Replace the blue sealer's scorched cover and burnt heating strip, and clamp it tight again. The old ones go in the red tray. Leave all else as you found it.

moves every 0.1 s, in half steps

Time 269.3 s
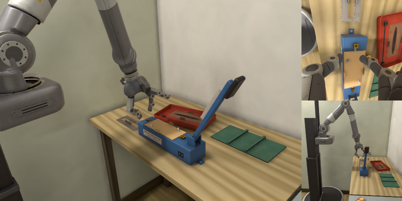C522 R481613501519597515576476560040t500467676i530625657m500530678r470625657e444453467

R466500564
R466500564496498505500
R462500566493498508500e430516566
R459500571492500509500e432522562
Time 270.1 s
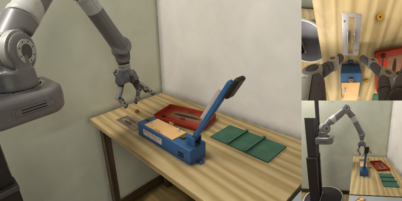C522 R464615532505600504578494562040t500467676i530625657m500530678r470625657e415464496

R472554552493498510500
R487576525
R496574508501500502500
R500552500
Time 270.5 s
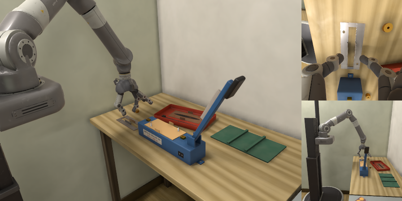C522 R460630539500600499578501563040t500467676i530625657m500530678r470625657e416478505

R499526498
hold
hold
hold
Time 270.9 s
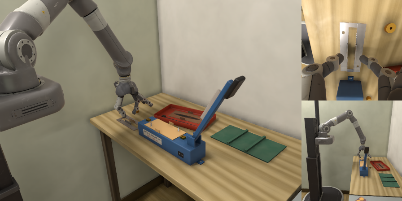C522 R459632539500600500578500563040t500467676i530625657m500530678r470625657e417480506

R502510499t500502500m500498500
R502522499i500499501m500496499r500499501
R502534499t500506498i500496504m500490497r500497503
R500538500t500502499i500500501m500496499r500499500
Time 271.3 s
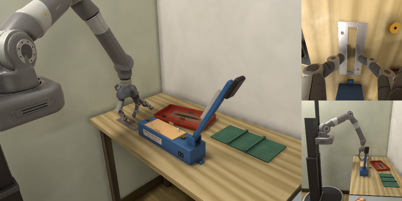C522 R460638539500600500578500563031t500470675i530623658m500525677r470624658e419483507

R500532500t500506498i500496503m500492498r500498502
R501520502t500499501i500502498m500504502r500502498
R502510499t500499501
Ri500503497
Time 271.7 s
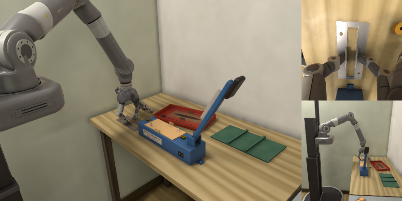C522 R460641539500600500578500563031t500471675i530621660m500525678r470623659e421487508

R500504500t500499501i500505496m500504501r500502498
Rt500498501m500498501r500502498
Ri500505496m500496501
Rm500496500
Rt500499500m500495500
